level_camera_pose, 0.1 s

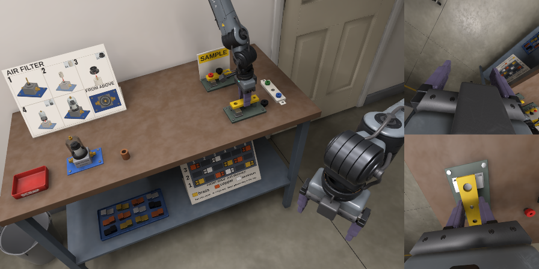R 97 821 948, 0 100 -1, -34 1 94, 34. L 203 600 295, 0 100 0, -77 0 64, 94. Base. Camera 882, -7 73 68, 100 10 0
R524705487500600499466501594034 L551650324500600500423500564094 B500500500

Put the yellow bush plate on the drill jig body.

R524707487500600499466501594000
